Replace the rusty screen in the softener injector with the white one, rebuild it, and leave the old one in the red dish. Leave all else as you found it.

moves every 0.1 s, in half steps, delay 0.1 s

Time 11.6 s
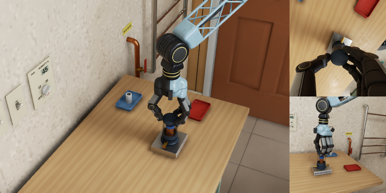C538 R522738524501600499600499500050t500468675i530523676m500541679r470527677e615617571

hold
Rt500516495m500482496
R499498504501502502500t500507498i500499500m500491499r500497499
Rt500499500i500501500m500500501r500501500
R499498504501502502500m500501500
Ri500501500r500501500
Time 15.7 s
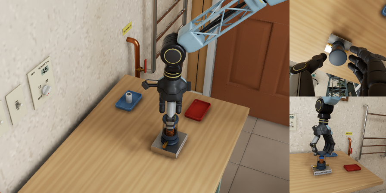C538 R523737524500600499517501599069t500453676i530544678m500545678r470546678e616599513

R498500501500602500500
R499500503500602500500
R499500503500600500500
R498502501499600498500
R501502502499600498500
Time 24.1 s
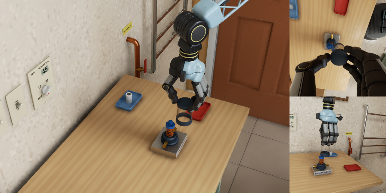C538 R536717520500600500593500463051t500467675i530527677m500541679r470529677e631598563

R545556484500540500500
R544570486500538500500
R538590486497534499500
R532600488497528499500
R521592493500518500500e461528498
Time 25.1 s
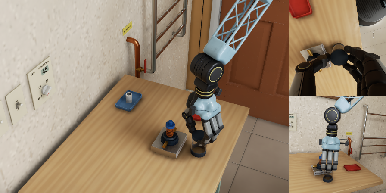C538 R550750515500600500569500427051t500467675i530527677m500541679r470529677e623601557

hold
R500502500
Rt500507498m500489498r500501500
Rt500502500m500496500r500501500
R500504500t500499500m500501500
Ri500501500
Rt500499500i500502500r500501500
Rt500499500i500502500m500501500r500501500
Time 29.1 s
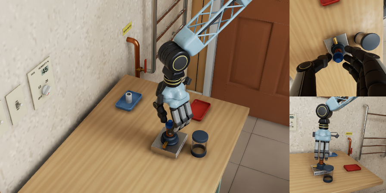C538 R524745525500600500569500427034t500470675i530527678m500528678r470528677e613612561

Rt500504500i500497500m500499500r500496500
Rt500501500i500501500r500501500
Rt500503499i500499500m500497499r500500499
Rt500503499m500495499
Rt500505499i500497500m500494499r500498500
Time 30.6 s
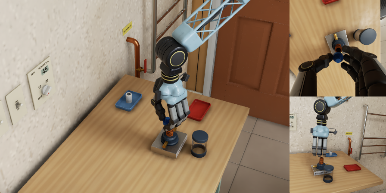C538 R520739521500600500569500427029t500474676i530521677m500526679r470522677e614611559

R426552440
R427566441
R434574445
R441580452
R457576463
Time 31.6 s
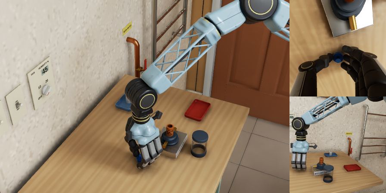C538 R497766503500600500569500428029t500474676i530521677m500526679r470522677e588640546

hold
R502500499
Rt500503499m500494499
Rt500501500m500498500
R500502500t500499500m500501500
Ri500501500r500501500
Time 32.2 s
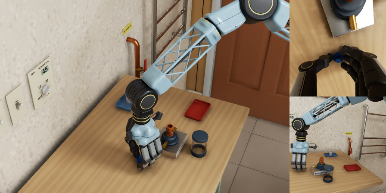C538 R497767503500600500569500428030t500474676i530521677m500527679r470522677e588640546

Rt500499500i500502500m500501500r500502500
Rt500499500i500502500m500501500
Rt500496500i500504500m500503500r500504500
Rt500493500i500508500m500506499r500508500
R500498500t500490500i500512501m500508499r500511501
R500486500t500491500i500512501m500507500r500511501
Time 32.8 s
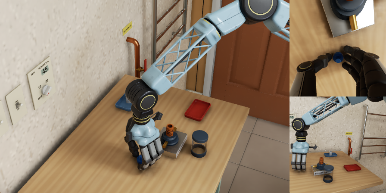C538 R497767503500600500569500428041t500468676i530527677m500532678r470528677e588640546

R501472502
R509446508m500502500r500504500
R520424517
R539414532t500499500
R557420547
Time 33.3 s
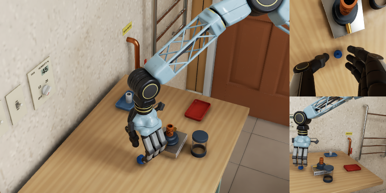C538 R501753506499600500569500428054t500461676i530537678m500537678r470537678e595629548

R571434559e568430550
R578446566
R577464564
R571476557
R553492540
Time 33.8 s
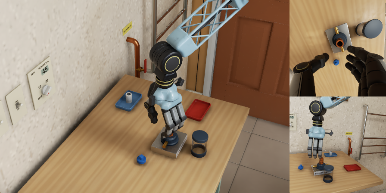C538 R519741521499600500569501427054t500461676i530537678m500538678r470537678e612612559

R531502526
R512506513
hold
hold
hold
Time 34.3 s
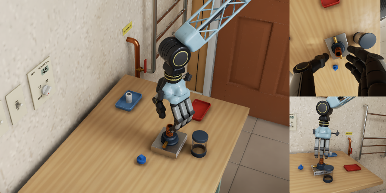C538 R524741525500600500569500427054t500461676i530537678m500538678r470537678e615610561

hold
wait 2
R500510500t500503500i500497500m500496500r500496500
R500522500t500507500i500493500m500493500r500493500
R500532500t500510500i500490500m500490500r500490500
R499534498t500512500i500489500m500489500r500489500
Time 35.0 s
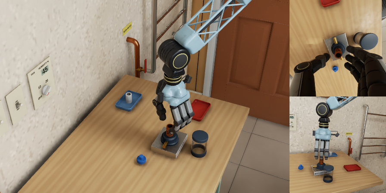C538 R524744525500600500569500427045t500464676i530533678m500533678r470533678e614611562

R499530498t500512500i500489500m500488500r500489500
R500524500t500502500i500499500m500499500r500499500
Rt500504499i500498500m500497499r500497499
Rt500505498i500498499m500497499r500497499
Rt500506498i500496499m500495499r500496499
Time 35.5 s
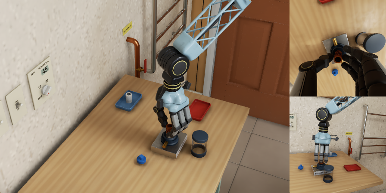C538 R524750525500600500569500427026t500475676i530524678m500524678r470523678e611614562

hold
R500500500
Rr500499500
Rm500495499
hold
Ri500499500
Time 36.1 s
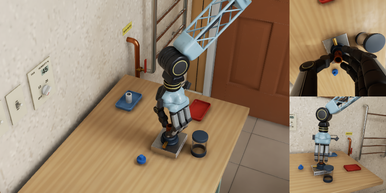C538 R524749525500600500569500427022t500477675i530520677m500523678r470520677e612614562

hold
Rt500503500
hold
R500498500r500499500
R500488500i500499500m500494498
R503476501
R510464512t500504499r500499500
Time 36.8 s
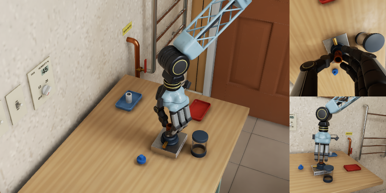C538 R524747525500600500569500427022t500478675i530519677m500523678r470519677e613613562

R519464527
R536476554
R551492576
R560508590
R561518592
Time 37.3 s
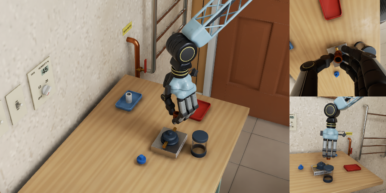C538 R533743539500600500569500427022t500478675i530519677m500523678r470518677e624606568

R563526591
R563528591e544494547
R563528591e542498547
R560532590e539502544
R556532583e535502537
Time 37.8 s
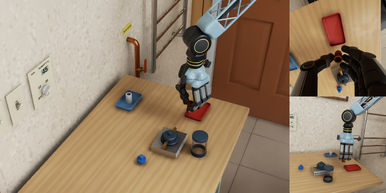C538 R549750562500600499569500427022t500478675i530519677m500523678r470518677e635605580

R550528572e531504532
R535520552e522504522
R523514533e513504515
R509506514
R504502505
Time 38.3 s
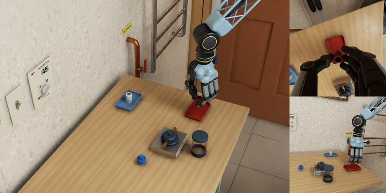C538 R557755574500600499569500427022t500478675i530519677m500523678r470518677e640606585

R501500502502500499500
R500498500
hold
hold
R500510500
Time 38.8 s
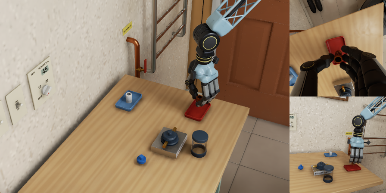C538 R557755574500600500569500427022t500478675i530519677m500523678r470518677e640605585

R500520500
R500530500
R500532500
R500530500
R499520498
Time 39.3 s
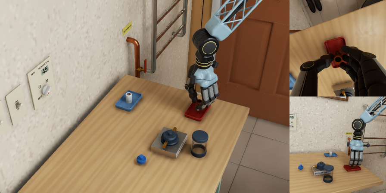C538 R557762574500600500569500427022t500478675i530519677m500523678r470518677e637609586

R499508498
hold
hold
hold
R500502500t500502499m500497499
Rt500499500m500499500
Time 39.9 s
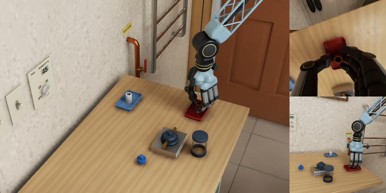C538 R557763574500600500569500427022t500478675i530519677m500523678r470518677e636609586

Ri500501500m500501500r500501500
R501502502t500499500
Rt500499500i500502500m500501500r500502500
Rt500498500i500502500m500501500r500502500
Rt500495500i500506500m500505500r500506500
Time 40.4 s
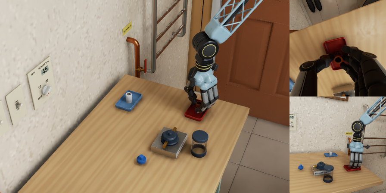C538 R557763574500600500569500427025t500476675i530520677m500524678r470520677e636609586

R500498500t500491501i500509501m500508500r500510501
R500488500t500489501i500512501m500510500r500513501
R497472499t500488501i500512501m500510500r500513501
R486454502t500491500i500509500m500506500
R466444507r500505500
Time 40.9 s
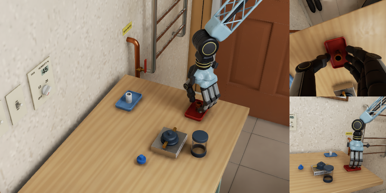C538 R557759574500600500569500427049t500464676i530534678m500536679r470534678e637608586

R435452514
R408464521i500501500
R392480524
R388490525
R388496525500500500500
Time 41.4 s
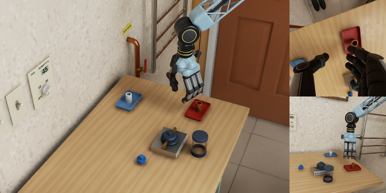C538 R534750580501600500569499427054t500460676i530537678m500537679r470537678e629615587

R388502525
R388506525501500502500e432576505
R388508525
R388510525
R390512524
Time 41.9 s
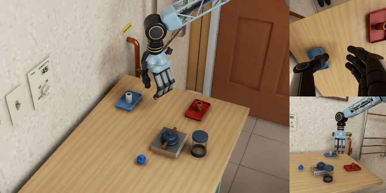C538 R505751586501600499569499428054t500460676i530537678m500537679r470537678e611635586

R396512523
R408512521
R431510516
R457508510
R481502506
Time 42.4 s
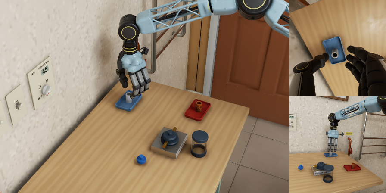C538 R485754590501600499569499428054t500460676i530537678m500537679r470537678e596654579

R494500502501500502500
hold
hold
hold
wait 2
R498510501t500504500i500497500m500496500r500496500
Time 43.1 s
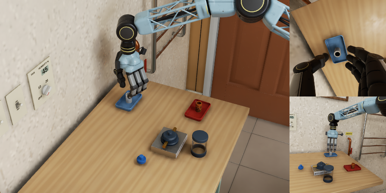C538 R484754591500600500569500428054t500460676i530537678m500537679r470537678e596655579

R496522501t500507500i500493500m500492500r500493500
R496534501t500510500i500490500m500489500r500490500
R498536501t500512500i500489500m500488500r500489500
R500530500t500512500i500489500m500488500r500489500
R500524500t500506500i500495500m500494499r500495500
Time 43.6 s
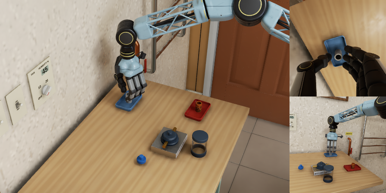C538 R484760591500600500569499428031t500471676i530526678m500525679r470526678e594658579

R500512500t500505500i500495500m500495499r500495500
Rt500502499i500501500m500498499r500499500
Rt500505498i500499499m500497499r500498499
Rt500506498i500499499m500496499r500498499
hold
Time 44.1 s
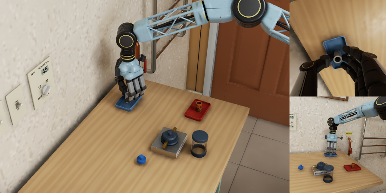C538 R484762591500600500569500428022t500476676i530521677m500521678r470520678e594660579

Ri500498500m500495499
Rm500494499
hold
Rm500493498r500499500
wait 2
R501488497
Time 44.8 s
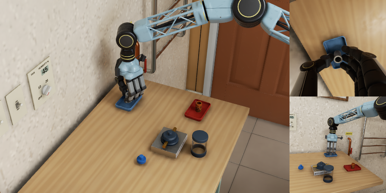C538 R484762591500600500569500428021t500477675i530519677m500522679r470519677e594660579

R503472495
R512446479
R525432460502500499500
R538432435e537416497
R549444417
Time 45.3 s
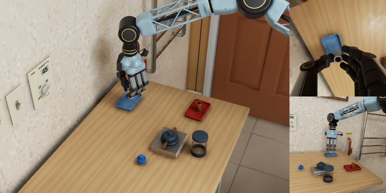C538 R487752585500600501569500428021t500477675i530519677m500522679r470518677e597651579

R556458407
R559466401
R560476399
R560482399
R560488399
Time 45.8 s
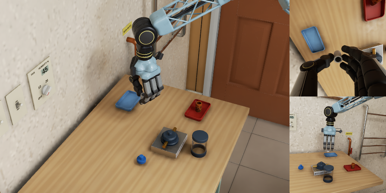C538 R503742559500600501569501428021t500477675i530519677m500522679r470518677e608626573

R560490397
R562494398
R560496399e521458472
R558498406
R551502417
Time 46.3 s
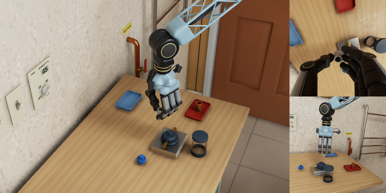C538 R519741534500600501569501427021t500477675i530519677m500522679r470518677e614613565

R537502438
R523502459
R510500484
hold
R502500499
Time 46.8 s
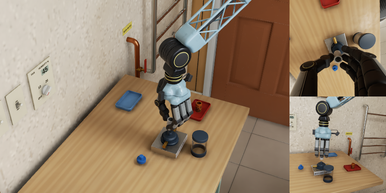C538 R524741524500600501569500427021t500477675i530519677m500522679r470518677e615610561

hold
R500500500
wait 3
R500508500
R500516500498498501500
R500524500
R500524500
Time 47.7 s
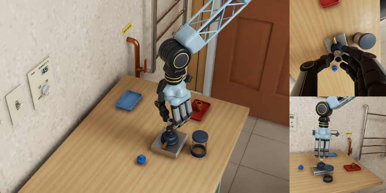C538 R524743524500600500569500428021t500477675i530519677m500522679r470518677e614612562

R499522498
R499520498501500502500
R500518500
R502514499
R500508500
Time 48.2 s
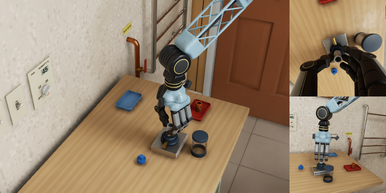C538 R524749524500600500570500428021t500477675i530519677m500522679r470518677e612613562

hold
hold
R500502500t500503499m500494498
Rt500501500m500498500
Rt500499500m500501500
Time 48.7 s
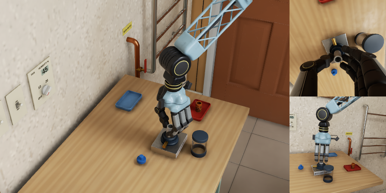C538 R524749524500600500570500428021t500477675i530519677m500521679r470518677e612614562

Ri500501500r500501500
Rt500499500i500502500m500501500r500502500
Rt500499500m500501500
Rt500497500i500504500m500503500r500504500
R500498500t500492499i500507500m500507499r500508500
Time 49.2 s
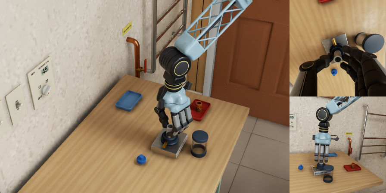C538 R524749524500600500570500428025t500475676i530521677m500523679r470520677e612614562

R500488500t500490500i500511501m500509500r500511501
R497474499t500488500i500512501m500511500r500513501
R489462493t500488501i500513501m500511500r500513501
R477460482t500490500i500510500m500510499r500511500
R454480462i500507500
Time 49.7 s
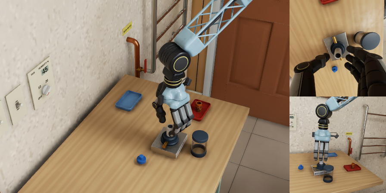C538 R522743523499600500569500428056t500460676i530538678m500538678r470538678e613612560

R432506444m500503500
R419532436
R417544436
R425550442
R436552449
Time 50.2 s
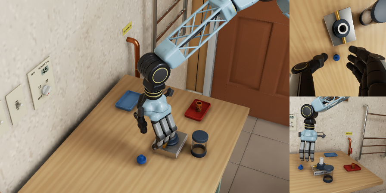C538 R505748509500600500570500428062t500457676i530541678m500542678r470541678e600623553

R456542466
R476530483
R490514495
hold
hold
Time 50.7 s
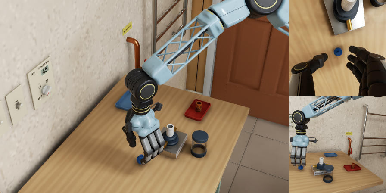C538 R497757503500600500570500428062t500456676i530541678m500542678r470541678e591634546

hold
R500500500
hold
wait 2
R500512500t500503500i500496500m500496500r500496500
R500526500499502498500t500507500i500493500m500493500r500493500
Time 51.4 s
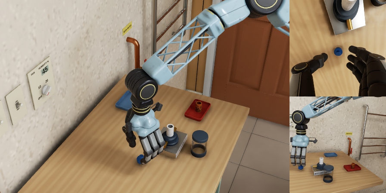C538 R497757503499600500570500428061t500457676i530541678m500541678r470541678e591634546

R500540500t500510500i500490500m500490500r500490500
R500544500t500512500i500489500m500489500r500489500e487528506
R501538502t500512500i500489500m500488500r500489500
R501526502t500501500i500499500m500499500r500499500
R500514500t500504499i500497499m500497499r500497499
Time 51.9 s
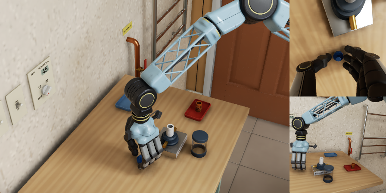C538 R497766503500600500569500428034t500470676i530527678m500527678r470527678e588640546

Rt500502500i500497500m500497500r500497500
R500500500t500505500i500495500m500495500r500495500
Rm500496500r500496500
Rt500501500i500501500m500499500r500501500
Rt500503499i500500499m500497499r500500499
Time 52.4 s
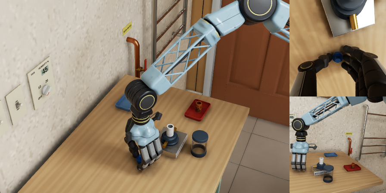C538 R497767503500600500569500428031t500472676i530524678m500526679r470524678e588640546

Rt500504498i500499499
Rt500506498i500497499m500495498r500497499
Ri500498500
Rt500504499r500498500
hold
hold
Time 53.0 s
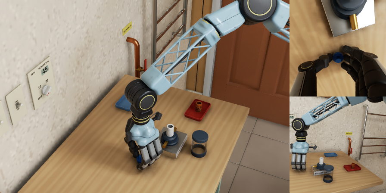C538 R497767503500600500569500428030t500474675i530522677m500526678r470522677e588640546

R501486502m500494499
R503470503
R514446510
R528428521
R545418536
R559418546
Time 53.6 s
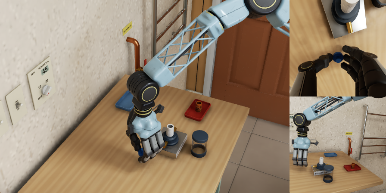C538 R499758505500600500569500428030t500474675i530522677m500526679r470522677e592633548

R570428555
R573436559
R575450558
R568464554
R551482541
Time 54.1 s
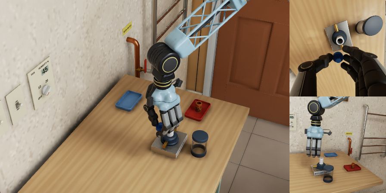C538 R516740518499600500569500428030t500474675i530522677m500526679r470522677e610614557

R531496526
R514504510
hold
hold
hold
